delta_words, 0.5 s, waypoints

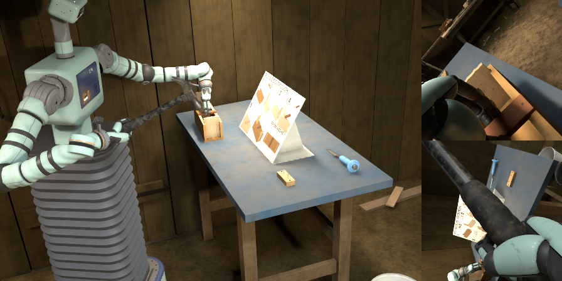R -325 593 1472, 14 -32 94, 75 65 11, 0, tips 33 56 80, 18 29 62, -2 29 60. L -93 876 2205, -1 100 -8, -15 8 99, 20, tips 11 -22 104, 17 -54 105, 3 -54 104. Base. Camera 973, -3 42 91, 100 8 0

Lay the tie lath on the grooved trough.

R up 2 away 1 tipright 2t497507496i500498491m499502491 L down 1 ccw 1 open 7t500503500i500497500m500497500 B500499500
